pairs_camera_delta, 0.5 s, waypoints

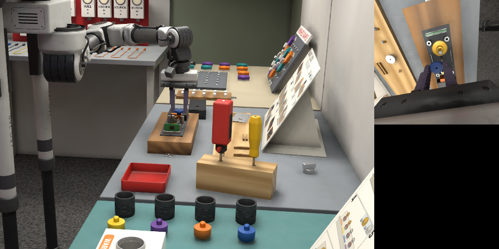R -25 -50 1716, -1 95 30, -100 -3 8, 28. Base. Camera 1405, 2 -96 -28

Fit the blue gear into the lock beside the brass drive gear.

position x=-14 y=+8 z=+0 rotation rx=-0.1 ry=-0.1 rz=+0.3 grip=-28 | base forward=+0 left=+0 turn_left=+0.0
